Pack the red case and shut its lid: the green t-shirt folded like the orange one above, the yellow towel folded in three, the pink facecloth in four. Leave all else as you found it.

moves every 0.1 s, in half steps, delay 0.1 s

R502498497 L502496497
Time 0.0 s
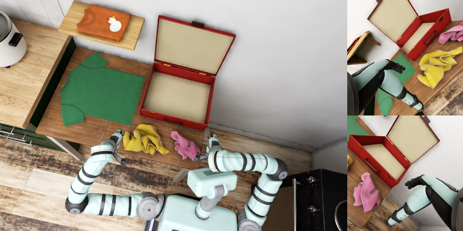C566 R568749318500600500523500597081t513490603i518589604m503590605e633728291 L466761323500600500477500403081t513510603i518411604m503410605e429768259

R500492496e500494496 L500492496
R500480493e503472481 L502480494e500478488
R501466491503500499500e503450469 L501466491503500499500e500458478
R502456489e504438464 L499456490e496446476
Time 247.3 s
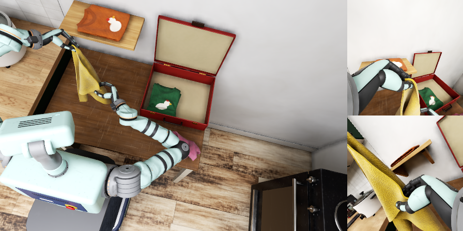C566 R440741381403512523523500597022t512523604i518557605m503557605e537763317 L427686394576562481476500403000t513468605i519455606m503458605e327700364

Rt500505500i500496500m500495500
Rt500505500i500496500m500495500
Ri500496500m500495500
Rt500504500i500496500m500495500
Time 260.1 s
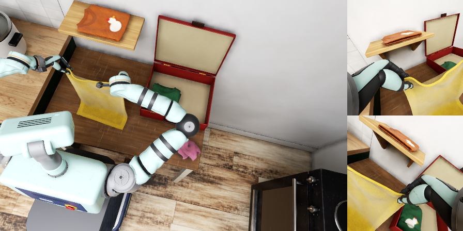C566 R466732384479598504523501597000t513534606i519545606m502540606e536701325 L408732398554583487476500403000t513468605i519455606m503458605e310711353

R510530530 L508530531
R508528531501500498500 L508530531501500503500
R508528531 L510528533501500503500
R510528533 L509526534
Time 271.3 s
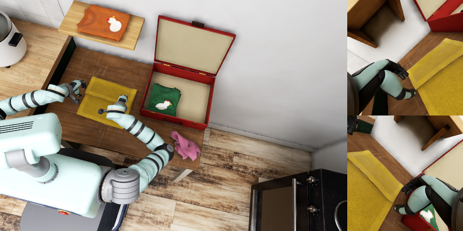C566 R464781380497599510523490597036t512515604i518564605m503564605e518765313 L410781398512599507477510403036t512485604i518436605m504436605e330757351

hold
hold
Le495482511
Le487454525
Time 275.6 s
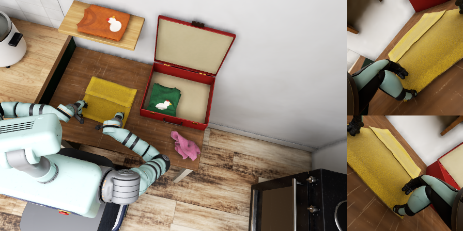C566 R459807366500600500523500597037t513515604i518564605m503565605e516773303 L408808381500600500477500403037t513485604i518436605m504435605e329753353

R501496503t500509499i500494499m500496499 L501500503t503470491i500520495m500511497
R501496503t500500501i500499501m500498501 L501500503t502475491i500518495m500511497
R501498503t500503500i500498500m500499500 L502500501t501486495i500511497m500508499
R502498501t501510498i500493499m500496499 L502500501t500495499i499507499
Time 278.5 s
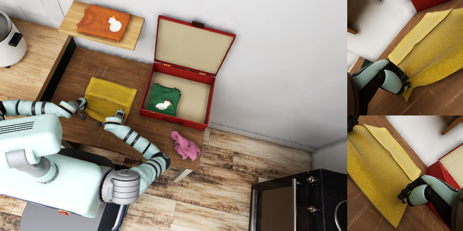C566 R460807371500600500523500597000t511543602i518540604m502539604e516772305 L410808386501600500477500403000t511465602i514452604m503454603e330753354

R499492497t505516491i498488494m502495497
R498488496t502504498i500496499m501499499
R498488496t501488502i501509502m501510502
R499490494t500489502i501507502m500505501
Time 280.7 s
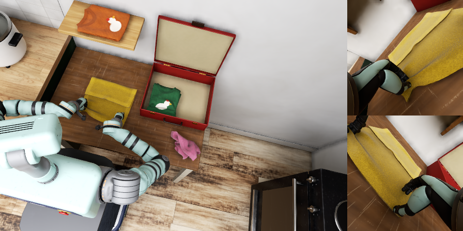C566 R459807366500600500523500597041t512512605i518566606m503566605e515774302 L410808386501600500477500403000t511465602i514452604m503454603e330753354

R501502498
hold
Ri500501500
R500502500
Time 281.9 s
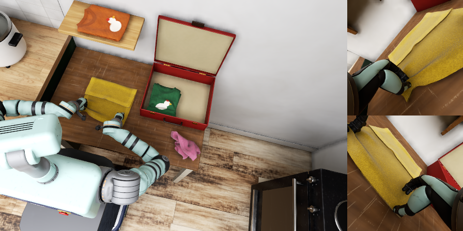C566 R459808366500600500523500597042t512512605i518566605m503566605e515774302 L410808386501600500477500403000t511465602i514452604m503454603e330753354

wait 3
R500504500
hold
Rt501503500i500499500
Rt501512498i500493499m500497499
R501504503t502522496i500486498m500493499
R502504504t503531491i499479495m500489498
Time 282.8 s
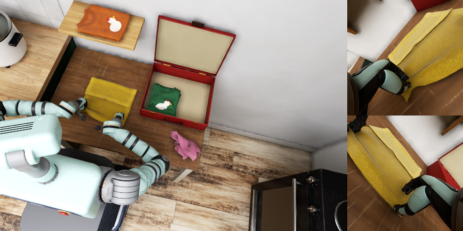C566 R459808367500600500523500597035t513517604i518564605m503565605e515774302 L410808386501600500477500403000t511465602i514452604m503454603e330753354

R501502503t502526491i499481495m500489498
R501502503t501516494m500491498
R501502503t500505499i500493499m500495500
Rt499500501i500496500m500498501
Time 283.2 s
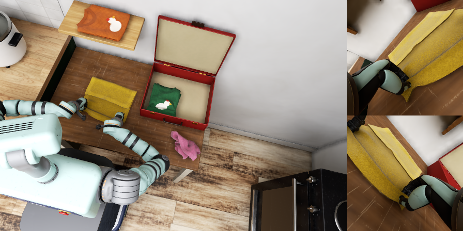C566 R459808368500600500523500597003t515537600i517551603m503554602e515774303 L410808386501600500477500403000t511465602i514452604m503454603e330753354

R501502503t499499501i500497500
R502504504t499498502i500498500m500499501
R502504504i500498500m500499501
R502502504
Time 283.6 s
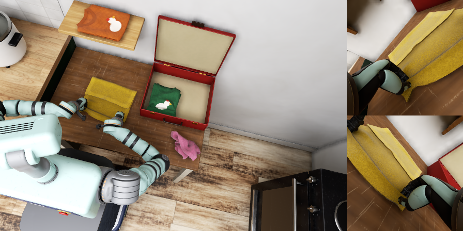C566 R459808368500600500523500597004t514534602i517549603m503551603e515774303 L410808386501600500477500403000t511465602i514452604m503453603e330753354

R502504504t500506498i500495499m500498500
R501504506t501512496i500492498m500496500
R501502506t501518492i500488495m500495498
R502502504t502522489i500486494m500494498
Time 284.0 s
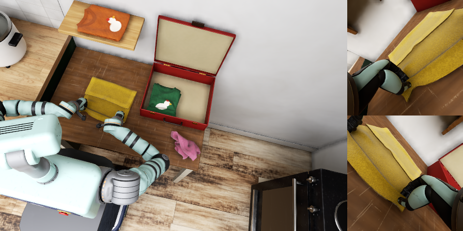C566 R459808369500600500523500597003t514533602i517547604m503549603e515773304 L410808386501600500477500403000t511465602i514452604m503453603e330753354

R502504504t502523488i499485493m501493497
R502502504
R502502504i499484493
R502502504t504523488
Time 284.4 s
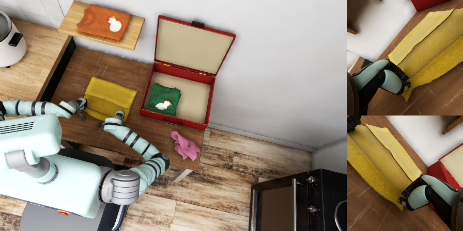C566 R460808370500600500523500597001t513534602i514547604m504547603e515773304 L410808386501600500477500403000t511465602i514452604m503454603e330753354

R502502504
Rm500493497
Rt502524488i500483492
R500504500
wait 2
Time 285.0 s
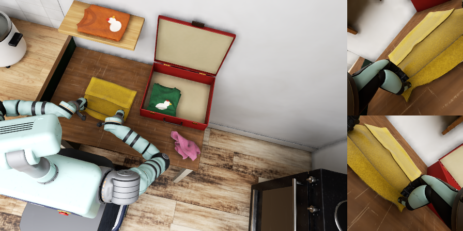C566 R460808371500600500523500597001t514534603i516547604m504547604e515773305 L410808386501600500477500403000t511465602i514452604m503453603e330753354

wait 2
R502490501 L499490502
R502476504500502500500 L498474506499500502500
R503468507m500493497 L501468510t505476488i502518492
R503468507 L501466510
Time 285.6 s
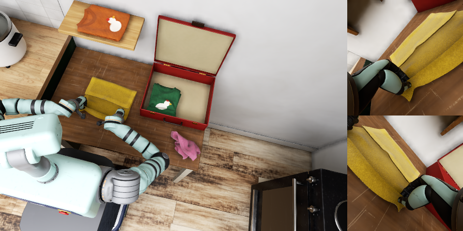C566 R460805372500600500524500597001t514534603i516548604m504547603e515773305 L409805387500600500477500403000t511465602i514452604m503453604e330752355

R505472508 L502468511499500502500
R505474510498500499500t503524487i501482492 L503472514m501508497
R505476518497500501500 L504474519497500501500
R505478522496500502500m500493497 L507474523494500501500t502476487i496518491
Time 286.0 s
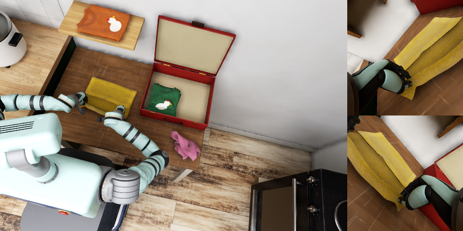C566 R461800374500600499524501597001t513534603i515548604m504547604e514772307 L410799390499600499477499403000t514465603i520453605m503455604e331749358

R507480526t503525487 L507478526t502475487
R509484527496500500500m500493497e500482526 L506482528497500501500
R508488524494500501500i502482492e501482524 L506486528494500501500
R508492524496500502500 L508492529i496519491m500508496
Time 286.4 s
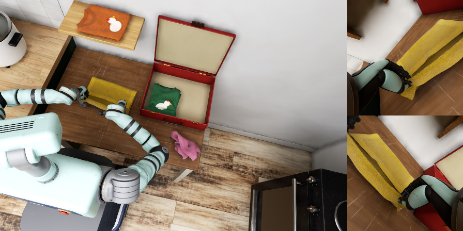C566 R463796381499600495524505597001t513534603i515547604m504547604e514768313 L411795397498600494477494403000t514465603i520453605m504455604e333744361

R508496524496500502500 L508498529496500500500
R508500524494500501500t503526487m500492497 L507500530494500501500
R507502526494500501500i500481491 L508500531494500501500
R506502525494502501500 L508502531496500502500
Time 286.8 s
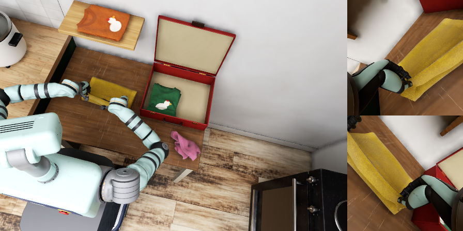C566 R464796386498600491523509597001t514534603i516547605m504546604e513766316 L413795403498600491477490403000t514465603i519453605m503455604e336744363

R507502523494500501500 L508502529496500502500
R508504521496500502500t502527486m501491496 L507504526494500501500
R508506521496500502500 L507506526494500501500
R508508521494500501500 L507510526496500500500
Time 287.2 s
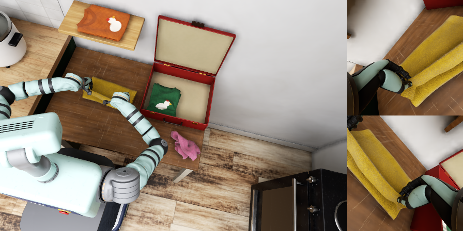C566 R466798392497599487524513596001t515533604i519547605m504547605e512764319 L415797410496599486477486404000t514465603i519453605m503455604e341743365

R506512520494500501500m500491495 L504516524496500500500t503474486
R506514520494500501500i497481491 L505518522494500501500
R506516520496500500500 L505520522496500502500
R505518518497500501500 L506520520496500502500
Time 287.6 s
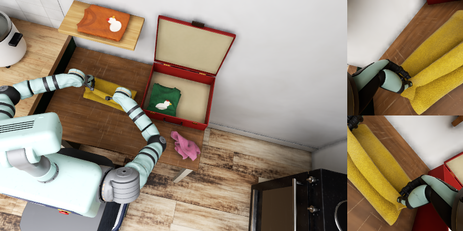C566 R467802397496598482523518595001t515533604i519547605m504546605e509762323 L416802416495598481477481405000t514465603i519453605m503455604e347744367

R504510509497500501500 L502512511
Ri497481490 L502502501
hold
R499496497502500501500
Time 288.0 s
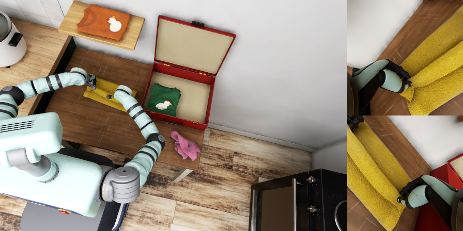C566 R468803399496598481523520595001t515533604i519547605m504546605e508761324 L417804418495598480477480405000t514465603i519453605m503455604e349745367

Rt502528485i498480490
hold
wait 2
R503496507 L501494506
R505494515 L505492515
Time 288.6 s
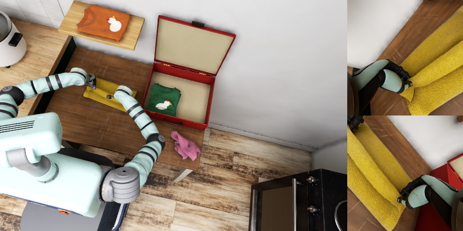C566 R468803399495598481523520595000t515533604i518547605m504546605e508761324 L416804418495598480478480405000t514465603i519453605m503455604e350745367

R505494518498500499500 L505492518
R505494518 L505494518
R503492518 L506492516501500498500
R504494517 L505492515
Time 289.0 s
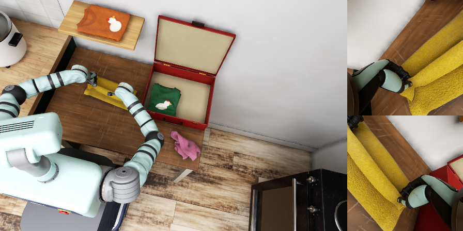C566 R469803403496598480523520595000t515533604i518547605m504546605e507759327 L417803422495598480478479405000t514465603i519453605m503455604e352744368

L502494508
hold
R501496498
hold
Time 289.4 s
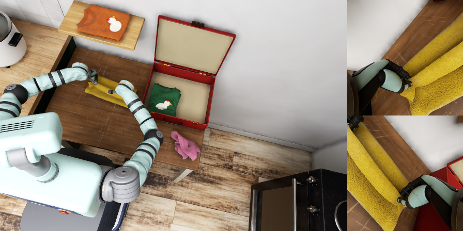C566 R469802405496598480523520595000t515533604i518547605m504546605e506758328 L418802425495598481477480405000t514465603i519453605m503455604e354744369

Rt502527486
R500496500504498500500t501521491i499485494m500494497 L501496498504500498500t501481491i497515493m501505497
R500494500508498498500t499507497i499495498m499500499 L502494501508500498500t500495498i498505498m501499500
R500494500511500498500t498496501i499503500m499504501 L502494501508500498500t499506501i499497500m501494501
R499494502510500499500 L502494501508500498500t500507501
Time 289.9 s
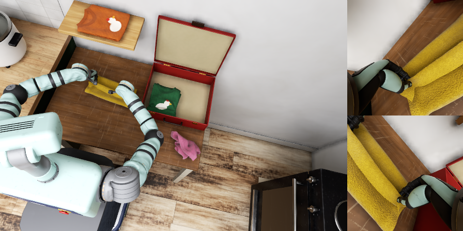C566 R469802406497599484523516596002t515533604i518547605m504547605e507759327 L418802425496599484477484404000t513465603i517452605m503454604e353744368

R501494503508500498500t497491501i500507500m500507501 L501494503511500498500t500512501i500494500m500492501e496498500
R501494503511500498500t498495500i500503500m500503500 L501494503511500498500t500507501i500497500m500496501
R501494503511500498500t499492500i500507500m500506500 L501494503509500496500t500508500i500494500m500494500
R502496501508500498500i500504500 L500494500508500498500t500504500
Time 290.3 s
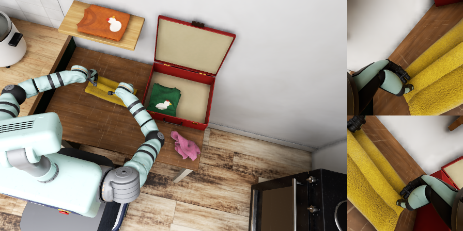C566 R469801407498600492523508597014t512526605i518553605m503553606e508759326 L419801426498600492477491403015t513475604i518447605m503447605e351744368

L501494498506500499500
Rt501499500
hold
L499498497
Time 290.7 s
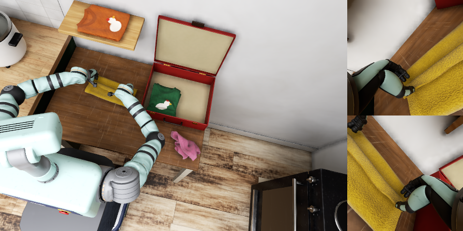C566 R469801408499600494523506597022t513522605i517556605m503556606e508760326 L419801427499600495477495403022t512478604i518444605m504443605e350744368

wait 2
R504494509508500498500 L502496511507500500500
R505492522514500497500 L507494523513500499500
R506492528514500497500 L506490528514500497500
R508490529514500497500 L505488529514500497500
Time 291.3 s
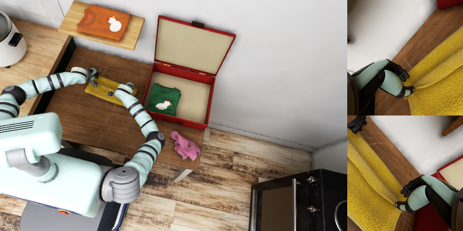C566 R470801411500600501523499597022t513522605i517556605m503556606e507759327 L420801430500600500477500403022t513478604i518444605m504443605e352745368

R507482530514500497500 L506482532513500499500
R508476531510500499500 L507476533510500499500
R505472522506498499500e501478517 L504472524507500497500
R502470508503496499500t500499500i500501500m500501500 L498470511506500499500t500501500i500499500m500499500
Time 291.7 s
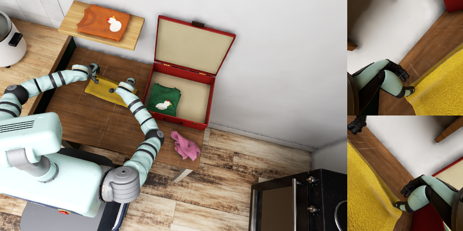C566 R472798418502600508523491597022t513522605i517556605m503556606e507757329 L421798437501600508477508403022t513478604i518444605m504443605e354744369

R499464502500494500500 L496468502
R497462498497494501500t500498500i500502500m500502500 L494466498i500498500
R492460495497494501500 L490464496i500499500m500499500
R489456491497492501500 L488464492t500501500i500499500m500499500
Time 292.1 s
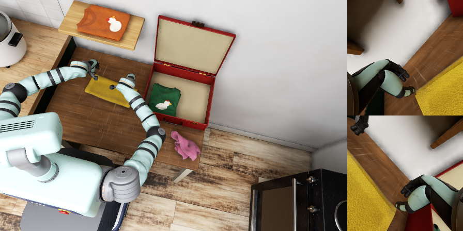C566 R472791420501600508519491598023t513521605i518557605m503557606e508753331 L420792439502599510477510403024t512479604i518443605m504442605e353741369

R489454488496492500500t500499500i500501500 L486464489e482480503
R487456487496492500500 L486464489
R490470489 L491476492
hold
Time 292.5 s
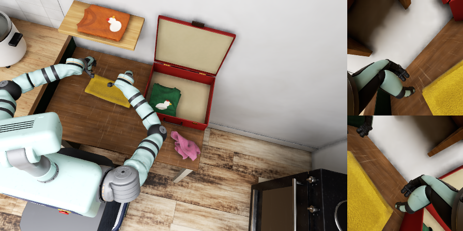C566 R469782418501600506513494599026t513520605i518559605m503558606e509750332 L417784438502599510477510403025t512480604i518442605m504442605e348738370

L499496497
hold
R501498498500502500500t500499500m500501500 Lt500501500i500499500m500499500
R500496496499510502500 L498492492
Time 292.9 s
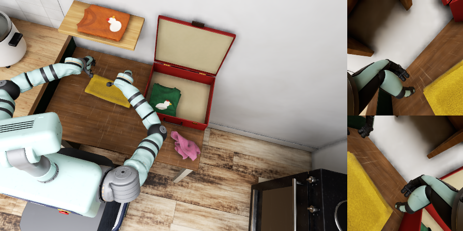C566 R469781417501600506513494599026t513520605i518559605m503558606e509750332 L417784437502599510477510403025t512480604i518442605m504441605e348737370

R500496493498520503500i500501500 L495488485498500499500
R501498491496524502500t500499500m500501500 L495486482
R501500491496526502500t500498500i500502500m500501500 L495486482497500501500
R500500493497526501500i500501500 L495486482
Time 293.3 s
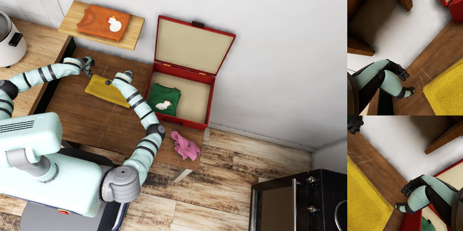C566 R469781416500600503528497596028t513519605i518560605m503560606e506751333 L416782435502600509477509403027t512480604i518441605m503441605e345736369

R500500493497524501500i500501500m500501500 L495486482t500501500i500499500m500499500
R503498492496524502500 L493486481497500501500
R501500491496524502500t500499500i500501500m500502500 L493484481
R501500491496524502500i500501500 L493484481
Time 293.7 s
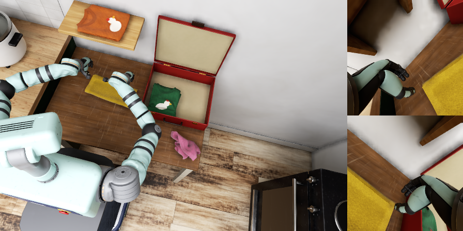C566 R469782415498600501546500589030t512518604i518561605m503561606e501753334 L414779431502600507477508403028t512481604i518440605m503440605e342735369

R501500491496524502500t500498500i500502500e480498509 L494484480497500501500t501501500
R503502492497524501500i500501500e480498509 L494484480
R501502491497526501500i500501500m500501500e477500507 L491482480i500499500
R502502489496526502500 L491482480497500501500
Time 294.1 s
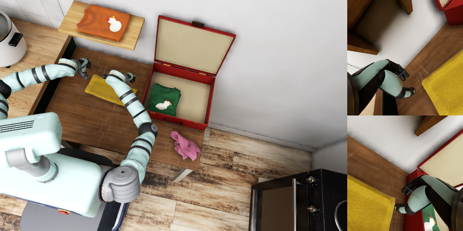C566 R469782414497600499559503580033t512517604i518562605m503562606e498753334 L413777428501600506477507403029t513481604i518440605m503440605e340734368

R502502489496524502500t500499500i500501500m500501500 L492482479t500501500m500499500
R504502490496524502500 L491482477
R502502489497524501500t500498500i500502500m500502499 L491482477497500501500
R502504489497524501500 L491482477
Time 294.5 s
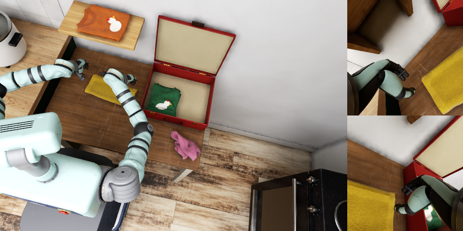C566 R469784412495600496574506567035t512516604i518563605m503563606e493754335 L411773424501600505477505403031t513482604i518439605m503439605e336732368

R502504489499524502500i500502500 L491480477t500501500i500499500m500499500
R502506489499524502500m500501500 L491480477497500501500
R505506489499526502500t501498500m500501500 L489478476
R503506488501526503500i500501500 L487478475497500501500
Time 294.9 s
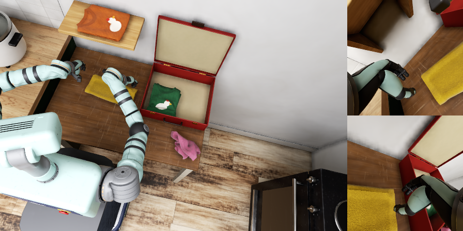C566 R470785411493600496585508552038t512514604i518565605m503565605e488755335 L408770419501600504476504403032t513483604i518438605m503438605e333730367

R503508488501524503500i500501500m500502500 L487478475t500501500m500499500
R503508488499524502500t500499500 L487478475497500501500
R503510488499524502500t500498500i500502500 L488478474i500499500
R504510490499524502500 L488478474497500501500
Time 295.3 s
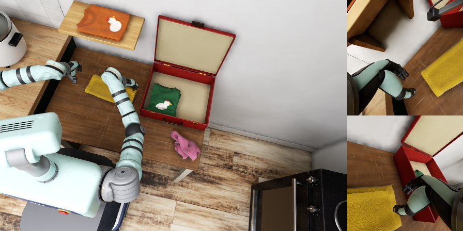C566 R470788408490599497594510533041t513513604i518566605m503567605e482757334 L405765413501600502477502403033t513484604i518438605m503437605e328726365

R504510490499526502500m500501500 L488478474t500501500
R504510490499526502500e487492506 L488478474499500502500
R504512490499524502500t500499500i500501500m500501500e491492506 L489480472499500502500t500502500i500499500m500499500
R503512492499524502500e493490507 L489480472
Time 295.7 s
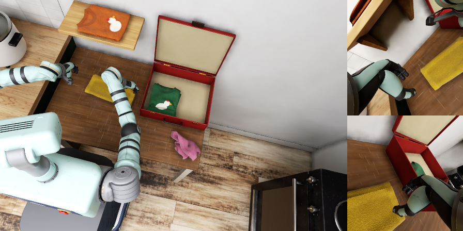C566 R470791407488599498598512514044t513511604i518567605m503567605e479756335 L402761408500600501477501403035t513484604i518437605m503437605e324723363

R503512492500524500500t500499500i500501500m500501500e496488510 L489480472i500499500
R503514492502524501500t500499500i500501500e496488507 L489480469m500499500
R503516492501526503500t500499500i500501500m500502500e497486508 L490480467i500499500m500499500
R503518492501526503500t500499500i500501500e498482511 L490482467
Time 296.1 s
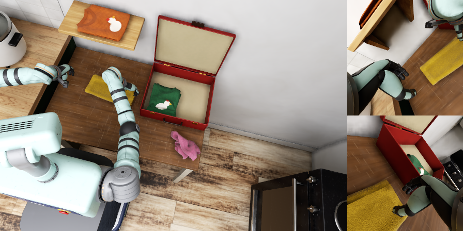C566 R471795406487599501599513497045t513511604i518568605m503568605e478755336 L400758403500600501477501403037t513485604i518436605m503436605e321720362

R504518493500524500500t500499500i500501500e489486510 L489482469t500501500i500499500m500499500
R503518495500524500500t500499500i500501500e477488507 L490482467
R502518494501522503500e473488504 L490484470
R502510494502514501500e483490504 L494488480
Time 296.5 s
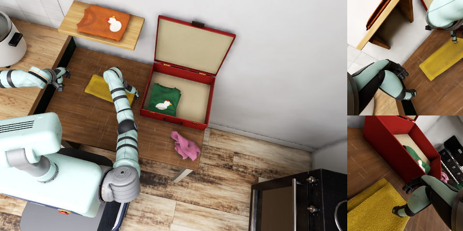C566 R471799406487599503597514478047t513510605i518569605m503570605e475753337 L397755396500600501477501403038t512486604i518435605m503435605e318716359

Re493494503
R500498496500500500500
hold
hold
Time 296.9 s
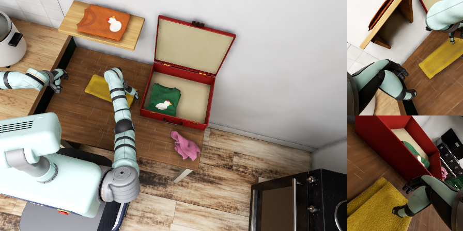C566 R471801405486599504595514472048t513509605i518569605m503570605e473752337 L396753394500600500477501403039t512486604i518435605m503435605e317715358

hold
R503494495
hold
hold
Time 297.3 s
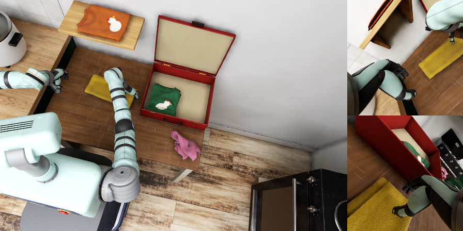C566 R471801405486599504595514472048t513509605i518569605m503570605e473752337 L396753394500600500477500403039t512486604i518435605m503435605e317715358

hold
R502506497500496500500
R502516497500494500500
R500518496502492501500
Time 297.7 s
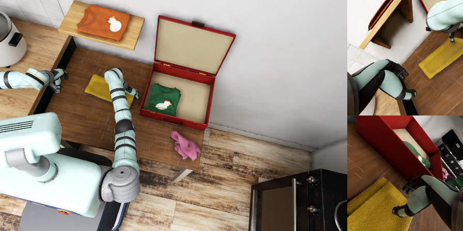C566 R471803405486599504596514474048t513509605i518569605m503570605e473752337 L396753394500600500477500403039t512486604i518435605m503435605e317715358

R500516496501492503500e513502501
R502510497e511498505
Re505496503
hold
